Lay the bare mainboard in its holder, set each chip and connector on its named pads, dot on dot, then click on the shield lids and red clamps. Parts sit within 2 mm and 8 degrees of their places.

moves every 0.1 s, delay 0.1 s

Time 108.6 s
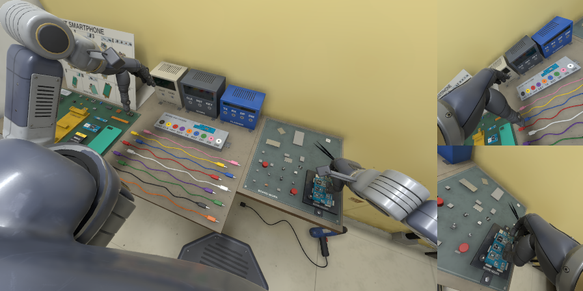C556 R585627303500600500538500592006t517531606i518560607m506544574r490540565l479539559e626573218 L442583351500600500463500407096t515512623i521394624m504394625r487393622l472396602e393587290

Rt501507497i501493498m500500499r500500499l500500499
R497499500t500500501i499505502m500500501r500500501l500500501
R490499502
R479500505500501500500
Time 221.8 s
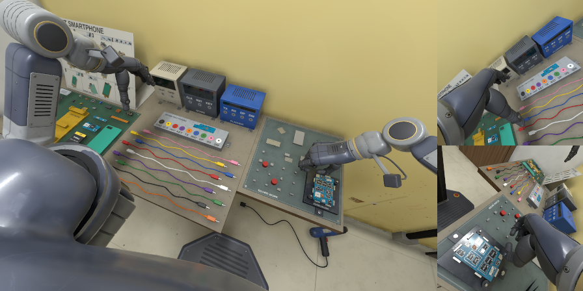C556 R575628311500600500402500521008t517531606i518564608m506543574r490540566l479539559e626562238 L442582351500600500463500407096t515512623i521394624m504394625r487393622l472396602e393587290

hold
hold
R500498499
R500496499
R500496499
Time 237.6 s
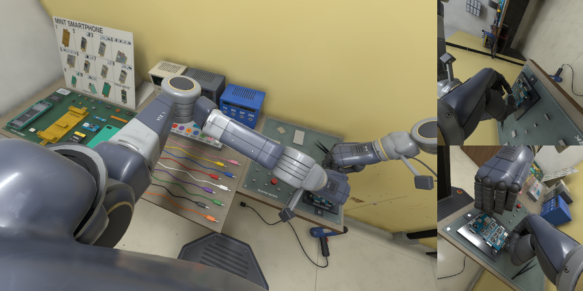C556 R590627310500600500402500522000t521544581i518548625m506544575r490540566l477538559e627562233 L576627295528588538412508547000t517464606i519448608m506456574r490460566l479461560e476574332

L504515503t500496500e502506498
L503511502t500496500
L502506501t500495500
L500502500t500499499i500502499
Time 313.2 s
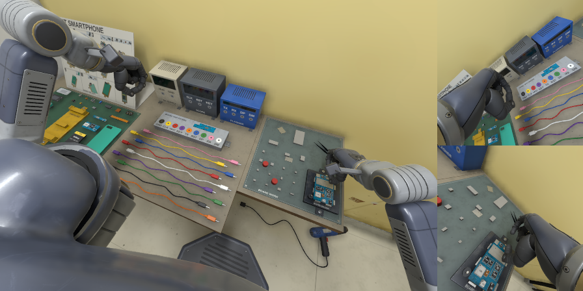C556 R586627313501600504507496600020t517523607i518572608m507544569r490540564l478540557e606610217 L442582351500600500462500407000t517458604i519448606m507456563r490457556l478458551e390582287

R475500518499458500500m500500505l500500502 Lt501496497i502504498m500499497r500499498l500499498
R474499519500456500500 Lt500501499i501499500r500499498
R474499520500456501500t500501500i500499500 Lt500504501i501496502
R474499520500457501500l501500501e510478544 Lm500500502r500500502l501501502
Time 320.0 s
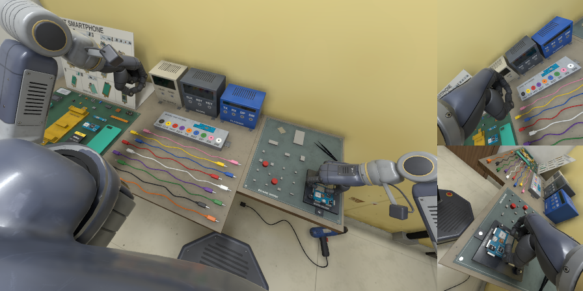C556 R581636299498600500407498538012t517528607i518564608m507545564r490542558l478541552e613602219 L442582351500600500462500407000t516458604i521448606m507455561r490457555l478457550e390582287

Lm500500502r500500501l501501501
Lm500501504r500501504l501502503
Lt501491495i501509494m500501506r500502505l501502504
Rt500501499i501497499 Lt503481488i503518487m500501504r500501503
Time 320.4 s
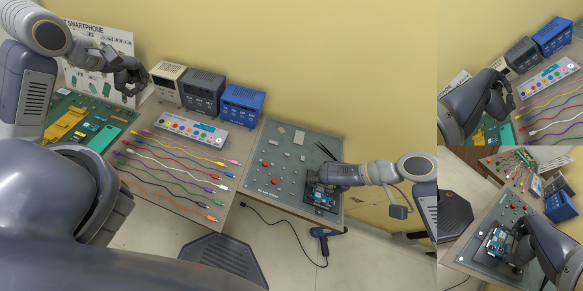C556 R581636299498600500407498538012t517528607i518564608m507545564r490542558l478541552e613602219 L442582351500600500462500407000t517460604i522447606m507456565r490458558l479459552e390582287

Rt500499500i500499500 Lt504477484i502520483m500500501r499500500l501500500
Rt500498500i500502500 Lt504482488i500514490m500500497r500499497l500499498
Rt499497500i499503500 Lt505487492i503512492
Rt499497500i499506500m500500502r500500501l500500501 Lt504491494i502509494m500500497l500499498
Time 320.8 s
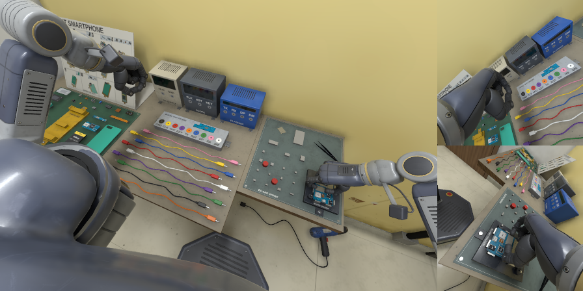C556 R581636299498600500407498538015t517526607i518566609m507545564r490542558l478541552e613602219 L442582351500600500462500407000t514457604i519449606m507456564r490458557l478459552e390582287

Rm500499505r500498503l500500503 Lt504496497i502504497m500500497r500499498l500499498
Ri500502499m500500506r501497504 Lt503501500i501500500r500499498
Rm500500506r500499505l501498505 Lt502504501i500497501m500499498
R500498499t500501499m500500505r500500504l501498503 Li499497502m500499502r500500501l500501501
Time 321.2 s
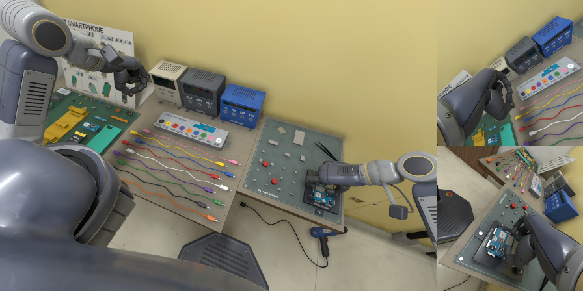C556 R581636299498600500407498538018t516524607i517570608m507544570r490539562l478540556e613602219 L442582351500600500462500407000t516459604i521447606m507456561r490457555l478458550e390582287

R500496499r500501503l501499503 Lm500500504r500501503l501501503
R500494499 Lt502491495i502508495m500501505r500501504l501502504
R500493500501500501500r500501502 Lt504481488i504518487
R500493500502500502500m500500501l500500501 Lt504477484i502520483m500500501r499500500l501500500
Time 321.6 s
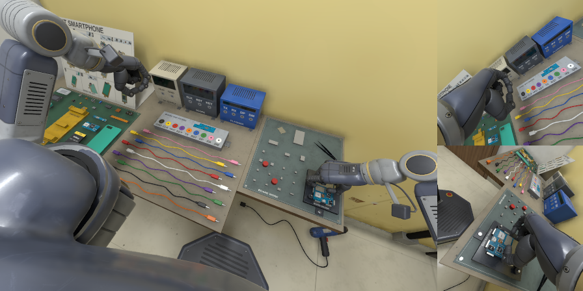C556 R581633300498600500408498538017t516525606i517569608m507544574r490540565l479539559e613601219 L442582351500600500462500407000t517458603i524449605m507456566r490458559l479460553e390582287

R501495500502500502500r500500501 Lt504482488i500513491m500500497r499499497l500499498
R501497500501500502500 Lt504487491i502512491
Lt504491494i503508494m500500497l500499498
Lt504496497i502504497m500499497r500499498l500499498
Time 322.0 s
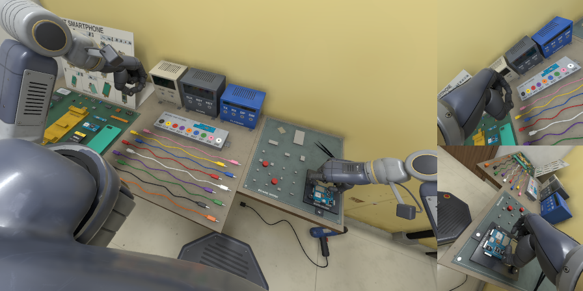C556 R581632300495600502408495538017t517525606i517570608m507544574r490540566l479539560e613601219 L442582351500600500462500407000t514458604i519449606m507456563r490457556l478458551e390582287

Lt503501500i501499500r500499498
Lt503504501i501497501m500499499
Rt501504500i500495500 Lt501503501m500500502r500501501l501501501
Lm500501504r500501503l501501503
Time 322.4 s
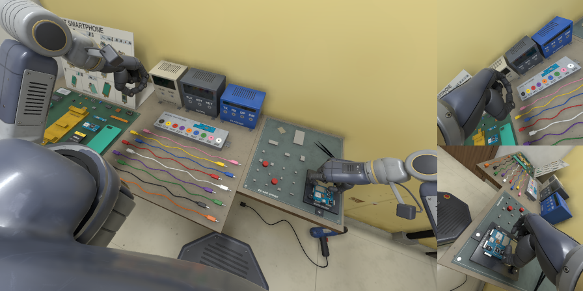C556 R581632300495600502408495538016t517526606i517569608m507544574r490540566l479539560e613601219 L442582351500600500462500407000t517461604i521446607m507455561r490457555l478458550e390582287

Ri501495500 Lt501491495i501508495m500501505r500502505l501502504
Rt500502500i500495500 Lt503481488i503517488r500501503
Ri500495500 Lt505478483i503520484m500500501r500500501l501500500
Rt500502500i500495500 Lt504482488i501514490m500500497r500499497l500499498
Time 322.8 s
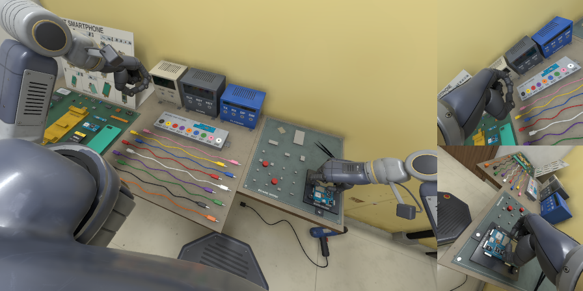C556 R581632300495600502408495538009t517530606i518562608m507544574r490540566l479539560e613601219 L442582351500600500462500407000t515458603i520449605m507456566r490458559l479460554e390582287

Rt500503500i500495500 Lt504487491i503512492
Rt500504500i500495500 Lt504491494i503508494l500499498
Rt500504500i500495500 Lt503496497i502504497m500499497r500499498l500499498
Rt500504500i500495500 Lt502501500i501499500r500499498
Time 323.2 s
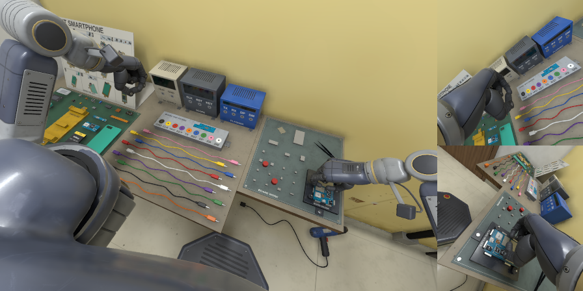C556 R581632300495600502408495538002t517533606i519556608m507544574r490540566l479539560e613601219 L442582351500600500462500407000t515458604i519449606m507456562r490457556l478458551e390582287

Rt500503500i501495499 Lt502504501i501496502
Rt500503500 Lm500500502r500500501l500500501
Rt500503500i500498500 Lm500501504r500501503l501501503
Rt500503500 Lt501491495i501509494m500501506r500501504l501502504
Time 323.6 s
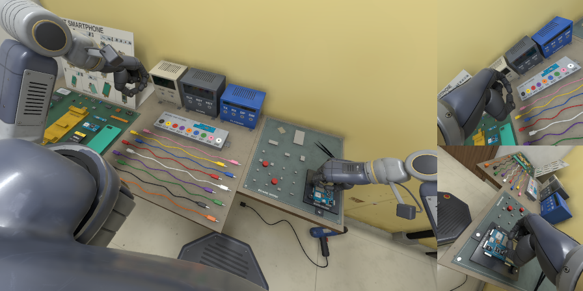C556 R581632300495600502408495538000t517537606i519551608m507544574r490540566l479539560e613601219 L442582351500600500462500407000t517461604i521445608m507455563r490457556l478458551e390582287

R499502499t500504500 Lt503481487i503518486m500500504
R499505499t500505500 Lt504477484i502520483m500499500r499500500l501500500
R500507499t500502500e500500498 Lt504482488i500514490m500500497r500499497l500499498
R500507499t501502498i501497498m500500498r500500499l500500499 Lt505487492i503512492m500500497
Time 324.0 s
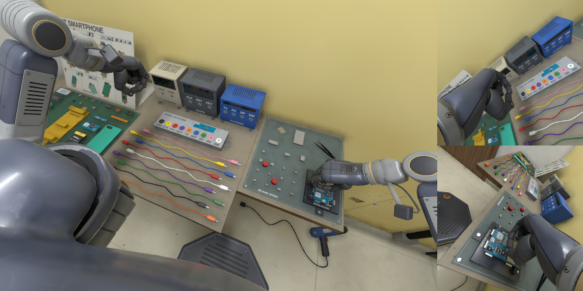C556 R581634300495600502408494538000t517540607i519552609m507544574r490540566l479539560e613602218 L442582351500600500462500407000t514457603i520449606m507455565r490458558l479459553e390582287

R500507499i501496498m500500497r500500497l500500497 Lt505491494i503509494m500500497l500499498
R500508499m500500497 Lt504496497i502504497m500499497r500499498l500499498
R501509499t501506497i501494497m500500497r500500497 Lt503500500i501500500r499499498
R501513499t502516491i503485490m500500497r500501498l501501498 Lt503503501i501497501m500499498
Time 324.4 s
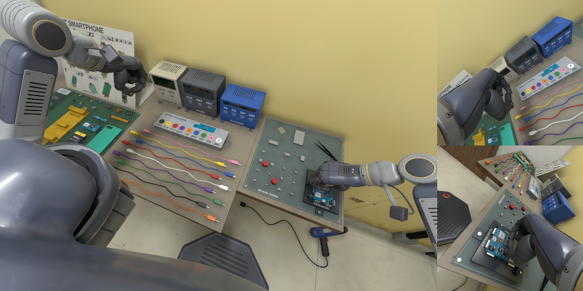C556 R581636300495600502408494538000t518540605i520551607m507544571r490540563l478539557e613603218 L442582351500600500462500407000t516458604i521449606m507455561r490456555l478458550e390582287

R501514499t504524484i505479483m500500497r500500497l501501498 Lt501503501m500500502r500501501l500501501
R501514498t505525483i505478483m500500497r500500497l501501498 Lm500501504r500502503l501501503
Rm500500497r500500497l500500498 Lt502491495i501508495m500501506r500502505l501502504
R501512499m500500497r500501497l500500498 Lt503481488i503517488r500501503
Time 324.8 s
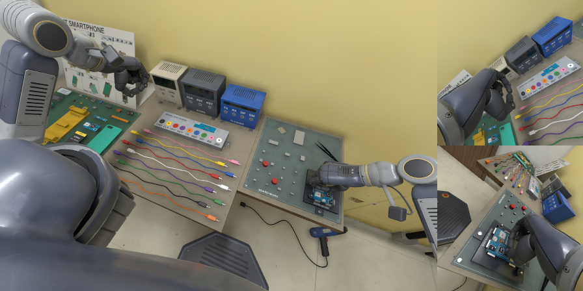C556 R581637301494600503408494538000t517540604i520550605m507544567r490540560l479540554e613603218 L442582351500600500462500407000t517459604i522447606m507456565r490458558l478459552e390582288

R501508499m500500497l500500498 Lt505478483i503520484m499500500r500499500l501500500
R501503499m500500497r500501498l500501498 Lt504483487i501515489m500500497r500499497l500499498
R501497499m500501498 Lt504487491i503512492
R501491499t505524482r499501499l500501499 Lt504491494i503508494m500500497r500499498l500499498
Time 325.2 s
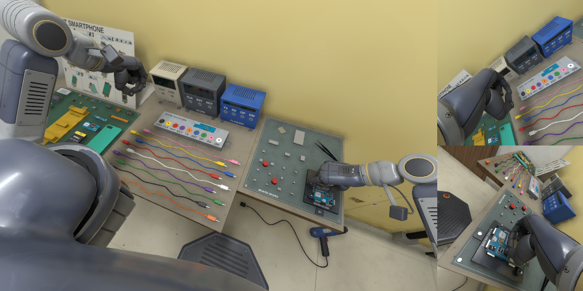C556 R581636300495600502408495538000t517541606i520550607m507545563r490541557l478541552e612602218 L442582351500600500462500407000t515457604i519449606m507456564r490458557l478459552e390582287

R498486501t505523483i505480483r499501499 Lt503496497i502504497m500499497r500499498l500499498
R494485505t504520486i504483486r499501499 Lt502501500i501500500r500499498
R492487507m500500501r500501500 Lt502504501i501497501
R494492506l500500501 Li499497502m500500502r500500501l501500501
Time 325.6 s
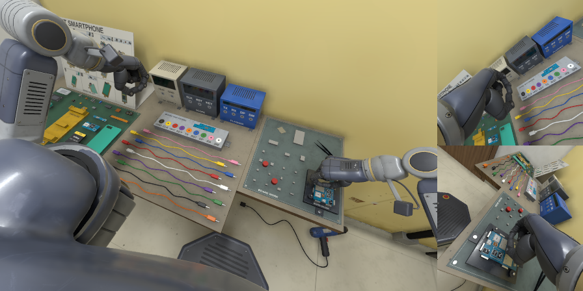C556 R579630302495600502408495538000t517541606i519550607m507545563r490542556l478542551e614601222 L442581351500600500462500407000t516459604i521447606m507455561r490457555l478458550e390582287

R496496504t504520485r500500501 Lm500501504r500501503l501501503
Rt504521485i504482485e502496502 Lt502491495i502508495m500501505r500502504l501502504
Rt504520486i504483486m500500499r500501499l500500499 Lt504481488i504518487r500501503
Rt503516489i503486489m500500497r500501498l500501498 Lt504478484i502520483m500500501r499500500l501500500
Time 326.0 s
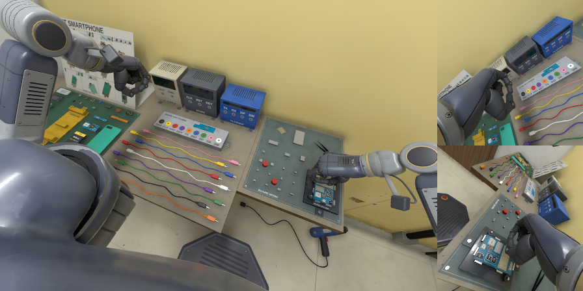C556 R578629303495600502408495538000t517541606i520550607m507545564r490542557l478542552e615599223 L442582351500600500462500407000t517458603i524449605m507456566r490458559l479460553e390582287

Rt502512491i502490492r500501498 Lt504482488i500513491m500500497r500499497l500499498
Rt502508493i502493494m500501497r500501498l500501498 Lt504487491i502512492
Rt501505496i501496497m500501497r500501498l500501498 Lt504491494i503508494l500499498
Rt501500498i501500499 Lt503496497i502504497m500499497r500499498l500499498
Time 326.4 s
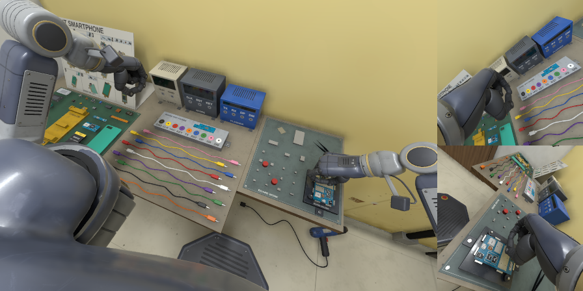C556 R578629303495600502408495538000t517540605i519550607m507546560r490544554l477543549e615599223 L442582351500600500462500407000t515458604i519449606m507456563r490457556l478459551e390582287

R500499501500502500500t500498499i500503500m500499500l500499500 Lt503501500i501499500r499499498
R499499504501505500500t500491502i499512502m500499505r500498504l502497503 Lt503504501i501496501l500499499
R497500510501511500500t499485502i497519501m500496510r500497508l502496506 Lt501504501i499497502m500500502r500500501l500500501
R496500516500518500500t500484502i498518501m499498513l501497509 Lt500502501m500501504r500501503l501501503
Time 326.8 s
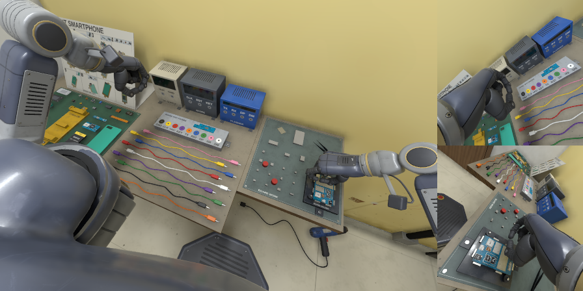C556 R577629306495600503411494546006t517532607i519562608m507544564r490542558l479540552e614600223 L442582351500600500462500407000t517461604i520446607m507455561r490457555l478457550e390582287

R495499524499526499500 Lt501490494i501510494m500501506r500502505l501502504
R494499532500533499500t500496499i499504500m500501506r500500502l500500504 Lt504480487i504518486m500501503r500501503
R492500538500540499500i499500500m500501502r500500502e497504515 Lt505478483i506520483m499500500r500499500l501500500
R491500541500544500500r500500502l501500501 Lt504483488i505515488m500500497r500499497l500499498
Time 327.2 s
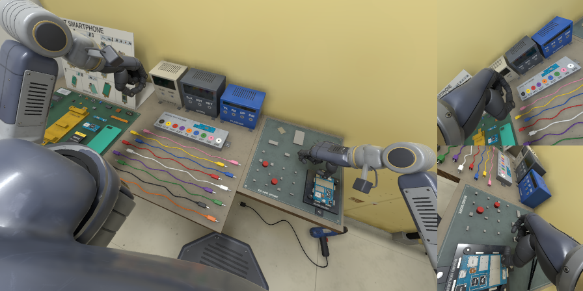C556 R575629320498600503443496582021t517522606i517572608m506543574r490541563l478539559e612602227 L442582351500600500462500407000t517458603i519448606m507456566r490458559l478459553e390582287

R490499543500546500500t500501500r500500502 Lt503487492i504512492
R490499544500546499500r500500502 Lt502491495i503508495m500500497r500499498l500499498
R490499545500547499500 Lt501496497i502504497m500499497r500499498l500499498
R491499546501548499500t500501500i500499499 Lt500501500i501499500r500499498
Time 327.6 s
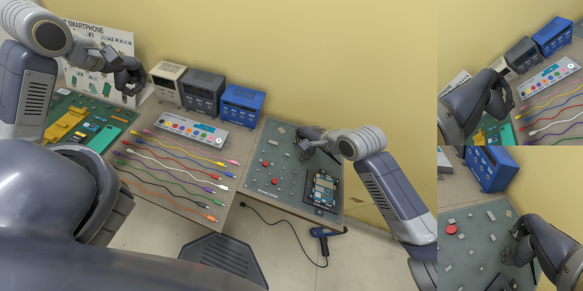C556 R570629339500600502509498600020t517523606i517571608m506544574r490541565l479539559e606604247 L442582351500600500462500407000t517458604i519448606m506455562r490457556l478458551e390582287

R491499545501547499500r500500501e468488565 Lt500504501i501497501m500499499
R491499541500544499500i500499500e465482562 Lm500500503r500501502l501501501
R493500535500538499500e463481552 Lt500499499i500501499m500501505r500502504l501502503
R494503527500530499500 Lt502487492i502512492m500501505l501502504
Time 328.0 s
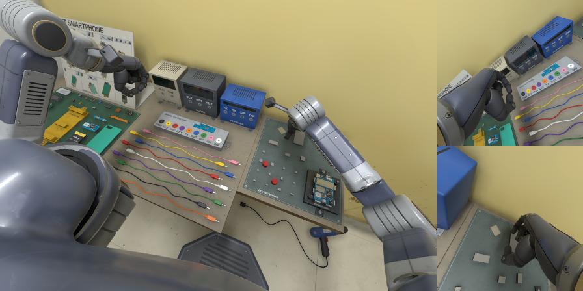C556 R567629357502600501568498574018t517524606i517570608m506544574r490541566l479539559e591597273 L442582351500600500462500407000t517461604i520446606m506455563r490458557l478459551e390582286

R496506519500522500500 Lt504478485i504520485l501501502
R498511511501514500500 Lt504480486m500499498r500499499l500499499
R500512505501508500500 Lt503484490i504514490m500500497r500499497l500499498
R500509502500503500500 Lt502489493i503510493m500500497l500499498
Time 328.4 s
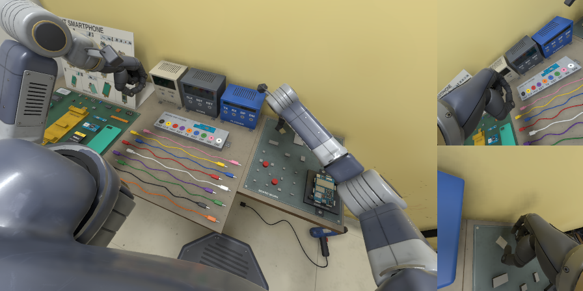C556 R566634364502600501583498555018t517524606i517570608m506544574r490541566l479539559e582595280 L442582350500600500462500407000t517458603i519448606m507455564r490458557l478459552e390582286

R500505500 Lt502493495i502506496m500499497r499499498l500499498
Lt501498498i501502498m500499497r499499498l500499498
Lt500503501i500498501r500499498
Lt500504501i498496502m500500501r500499500l501500500
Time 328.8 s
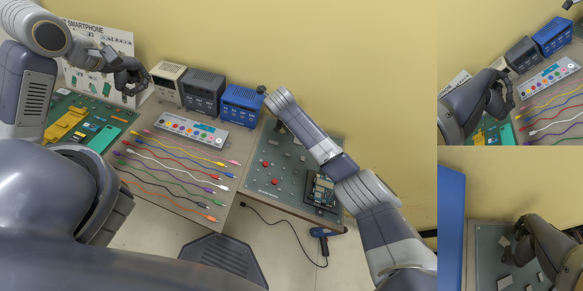C556 R565635364502600501584498555018t517524606i517570608m506544574r490541566l479539559e581595280 L442582351500600500462500407000t517459603i521448606m507454560r490457554l478458550e390582286

Li499497502m500501504r500501502l501501502
Lt501493496i501507496m500501506r500502504l501502504
R501500499 Lt503482489i503517488m500501504
R501506498 Lt504477484i504521483m500500501r500500501l500500501
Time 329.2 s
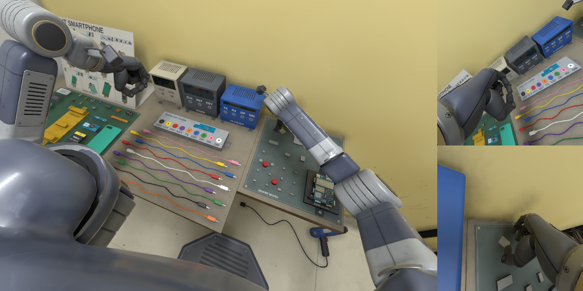C556 R565635364502600501583498555018t517524606i517570608m506544574r490541566l479539559e581595280 L442582351500600500462500407000t517459603i521449605m507456566r490458558l478460553e390582286

R501513498 Lt503482487i502516488m500500497r500499498l500499498
R501513499 Lt503486491i503512491
R501510499 Lt503490494i503509494m500500497r500499498l500499498
R501507499 Lt502495497i502504497m500499497r500499498l500499498
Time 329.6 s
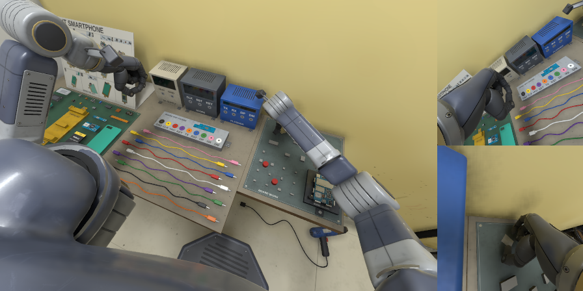C556 R566641364502600501584498555018t517524606i517570608m506544574r490541566l479539559e581597279 L442582351500600500462500407000t516458603i519449606m507456563r490457556l478458551e390582286

R500505499 Lt501500500i501500500r500499498
R500502499 Lt501504501i500497501l500499499
Li499497502m500500502r500500501l501501501
Lm500501504r500501503l501501503
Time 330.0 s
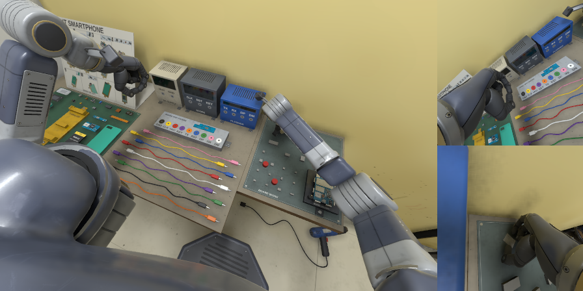C556 R566642364502600501584497555018t517524606i517570608m506544574r490541566l479539559e580597279 L442582351500600500462500407000t517461604i520446607m507455561r490457555l478458550e390582287

Lt501492496i501507496m500501506r500502505l501502504
Rt500502500i500497500 Lt503481489i503517488m500501504r500501503
Rt501504500i501495500 Lt504477483i504521482m500500501r499500500l500500501
Lt504482487i504516487m500500497r499499497l500499498
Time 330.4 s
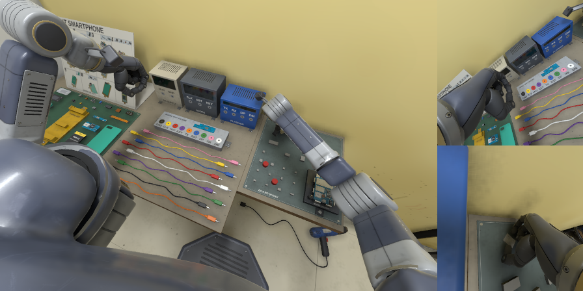C556 R566642364502600501583498555016t517525606i517568607m506544574r490541566l479539559e580597279 L442582351500600500462500407000t517458603i520448606m507456566r490458559l478459553e390582287

Ri501495500 Lt503486491i503513491
Rt500502501i500495501 Lt503490494i503509494m500500497l500499498
Rt500502501 Lt502495497i502505497m500499497r500499498l500499498
Rt500503500i500495500 Lt501500499i501500499r500499498
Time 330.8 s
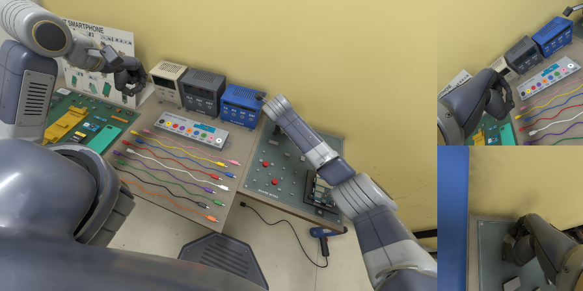C556 R566642364502600501583498555010t517528606i518563608m506544574r490541566l479539559e580597279 L442582351500600500462500407000t516458604i520448606m507455562r490457556l478458551e390582287

Rt501504500i501495500 Lt501504501i501497501m500499498r500499498l500499498
Rt500500499i500498499 Lm500500502r500500501l501501501
Rt501503498i501496498m500500498r500500498l500501498 Lt500502501i499498501m500501504r500501503l501502503
Rm500500497r500500497l500500497 Lt501492496i501508496m500501506r500502505l501502504
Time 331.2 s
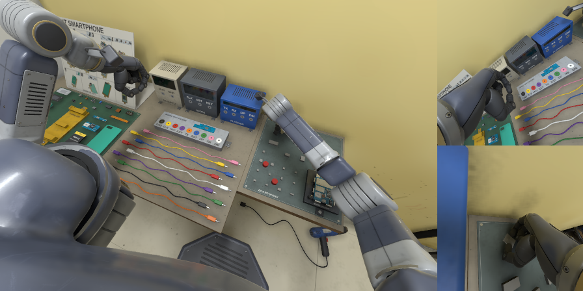C556 R566642364502600501584498555010t517528606i518562608m506544574r490541566l479539559e580597279 L442582351500600500462500407000t517461604i520446607m507455563r490457556l478459551e390582287

R500498498m500500497 Lt503482488i503517488m500501504
R501494498t500503499m500500497r500500497l501500498 Lt504477483i503520483m500500501r500500501l501500500
R502487496500497500500t500503499i501494498m500500497r500500497l501501498 Lt504482487i502515488m500500497r500499497l500499498
R503482491500493500500e514497495 Lt504486491i503512491r500499497
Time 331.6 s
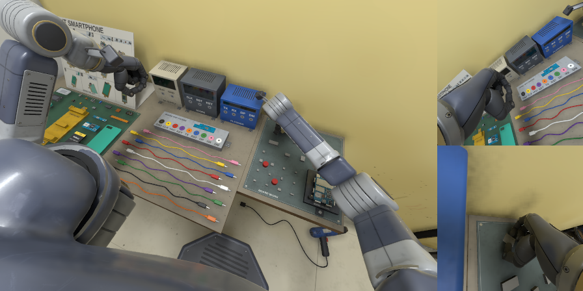C556 R566639363502600501582498557009t518529607i518562608m506544569r490541562l479539556e582597279 L442582351500600500462500407000t516458603i520449606m507456565r490458558l478459552e390582286

R505484484500487500500m500500497r500500497l500500498 Lt503491494i503508494m500500497l500499498
R508489476500480500500 Lt502495497i502504497m500500497r500499498l500499498
R511494467500472500500m500500497r500501498l500501498 Lt502500500i501500500r500499498
R513498460500465500500e537518446 Lt501504501i500496502m500499498r500499498
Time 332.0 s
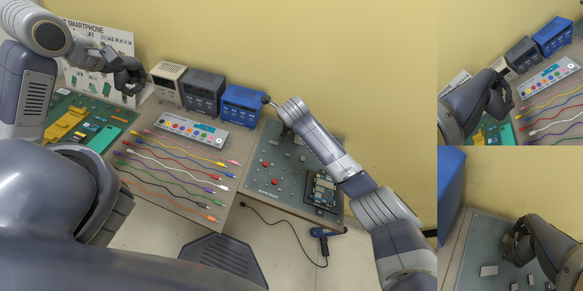C556 R569634354502600502562497578009t518529607i518562608m506544566r490541559l479540553e594602267 L442582350500600500462500407000t517458604i521448606m507456561r490457555l478458550e390582286

R514499453500459501500e537515435 Li499497502m500499502r500500501l501501501
R515499449500454501500m500501499r499501499l500501499e533510429 Lm500500504r500501503l501501503
R516499449500454500500e526502431 Lt502492496i502508495m500501505r500502505l501502504
R516499450500455500500e521494439 Lt503482488i503517487r500501503
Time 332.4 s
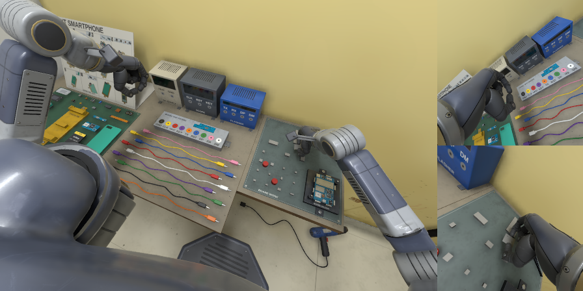C556 R575634333501600503501497600009t518529607i518562608m506544565r490542558l479541552e608606237 L442582351500600500462500407000t517460604i522447607m507456565r490458558l478459552e390582287

R515500451499456501500 Lt504477484i503521483m500500501r499500500l500500501
R516500451499456501500 Lt504481487i501516489m500500497r500499497l500499498
R516499453499457501500 Lt504485490i503513491
R515499456499460501500 Lt504490493i503509493m500500497l500499498
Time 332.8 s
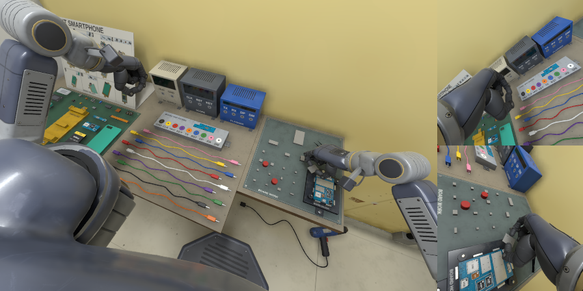C556 R582634312499600503439497579009t518529607i518562608m506545564r490542558l478542552e613601218 L442582351500600500462500407000t515458604i519449606m507456564r490458557l478459552e390582287

R513500461499465500500 Lt503494496i502505496m500499497r500499498l500499498
R511501468499471500500 Lt502499499i501500499r500499498l500499498
R508501477499479501500 Lt501503501i500496502m500499498r499499498l500499498
R505502485499486501500 Lt500503501i498496502m500500501r500500501l501500501
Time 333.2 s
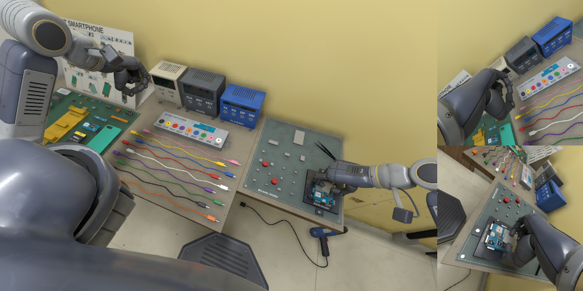C556 R586634298498600502411497546009t518529607i518562608m506545564r490542558l478542552e615598213 L442582351500600500462500407000t517459604i521447606m507455561r490457554l478458549e390582287

R503502491499492500500 Li499498501m500501504r500501503l501501503
R502502496 Lt502491495i501509494m500501506r500502504l501502504
Lt504481488i504518487r500501503
Lt505478483i504520483m500500501r500500501l500500501
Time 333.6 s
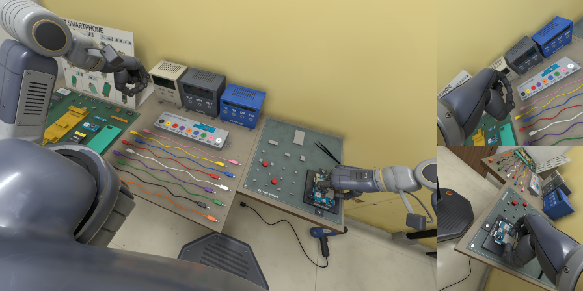C556 R587635296498600501408497540009t518529607i518562608m506545564r490542558l478542552e615598213 L442582351500600500462500407000t517458603i522449605m507456566r490458558l478459553e390582287

Lt504483487i502515488m500500497r500499497l500499498
Lt504487491i504512491r500499497
Lt503491494i503508494m500500497
R500500500498498499500 Lt502496497i502504497m500499497r500499498l500499498
